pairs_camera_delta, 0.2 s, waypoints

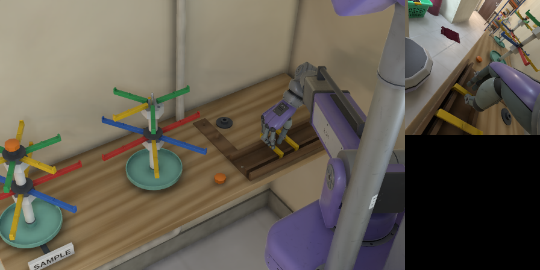R 225 23 1847, -3 75 66, -83 36 -44, 17, tips 15 31 122, 24 64 123, 6 63 123, -8 31 78, -18 32 70. Base. Camera 1297, 3 -75 -66

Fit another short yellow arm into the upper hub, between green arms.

position x=+0 y=+13 z=+12 rotation rx=-0.2 ry=+0.0 rz=-0.4 thumb thumb_x=+0 thumb_y=-1 thumb_z=+0 index index_x=+0 index_y=+0 index_z=+1 middle middle_x=+0 middle_y=+0 middle_z=+0 ring ring_x=+0 ring_y=+0 ring_z=+0 little little_x=+1 little_y=+1 little_z=+0 | base forward=+0 left=+0 turn_left=+0.0
